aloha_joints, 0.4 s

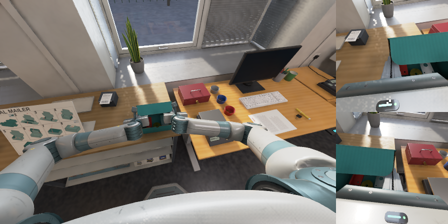R joints 39 31 -74 121 -5 -88 79, 609 -111 133, 79 -1 -61, -4 -100 -3, 2. L joints 47 32 -85 120 -3 -90 89, 609 109 131, 79 3 -61, 6 -100 2, 2. Torso joints 838. Base. Head -9 52. Camera 130 -11 756, 61 -9 -79, -15 -99 0
[0.828, 0.550, -1.481, 2.099, -0.044, -1.574, 1.547, 0.02, 0.684, 0.544, -1.296, 2.109, -0.090, -1.539, 1.385, 0.02, 0.838, 0.000, 0.000, 0.000, -0.150, 0.907]

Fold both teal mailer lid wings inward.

[0.761, 0.549, -1.560, 2.072, -0.300, -1.553, 1.627, 0.00, 0.610, 0.552, -1.370, 2.077, -0.354, -1.473, 1.477, 0.00, 0.838, 0.000, 0.000, 0.000, -0.149, 0.906]
